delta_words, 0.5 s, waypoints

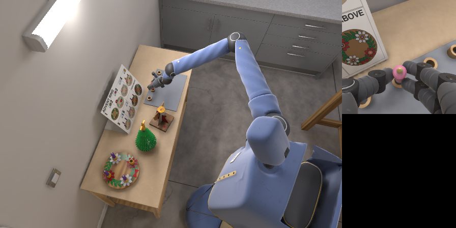R -126 1469 1085, -42 80 43, 71 0 71, 11, tips 0 -19 177, 15 15 179, -15 15 178. Base. Camera 1576, 1 87 49, 100 -1 0

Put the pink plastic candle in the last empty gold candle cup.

R right 16 up 148 near 13 ccw 1 tipright 1 close 11t500507497i500493497m500496499 B500500500
